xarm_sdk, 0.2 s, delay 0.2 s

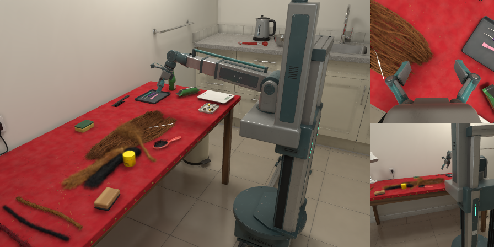R 748 31 904, 39 26 -88, 55 -84 0, 96. Base. Camera -273 1510 1539, 44 -78 -44, -88 -48 -2
arm.set_servo_cartesian([747.9, 31.2, 904.1, 179.9, -28.1, 33.2])
arm.set_gripper_position(850)
base.move(0.0, 0.0, 0.0)

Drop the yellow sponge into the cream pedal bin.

arm.set_servo_cartesian([747.0, 30.8, 905.0, 180.0, -28.2, 33.2])
base.move(0.4, 25.8, 0.0)
